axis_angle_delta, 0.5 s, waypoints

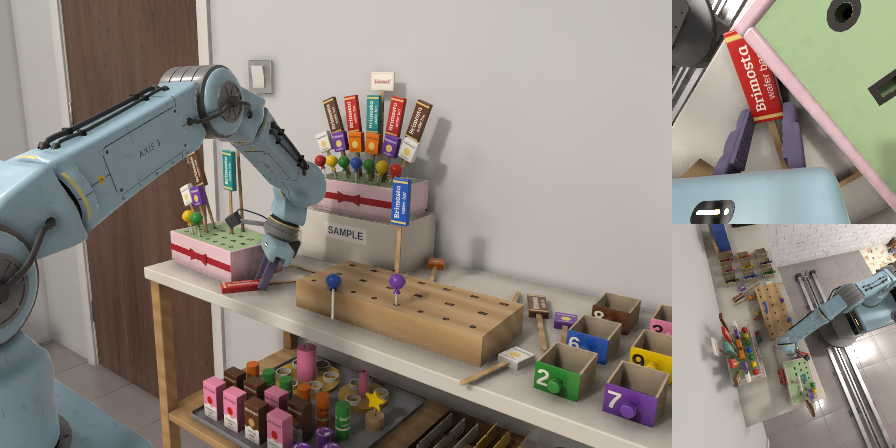R 641 215 15, -32 24 -92, 60 80 0, 32. Base. Camera -96 -557 391, 76 60 -25, 62 -78 1

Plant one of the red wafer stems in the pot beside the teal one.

position: 0.0 0.0 2.0; rotation: -0.79 0.61 0.08 0.5; gripper: 2.6
base: 0.0 0.0 0.0
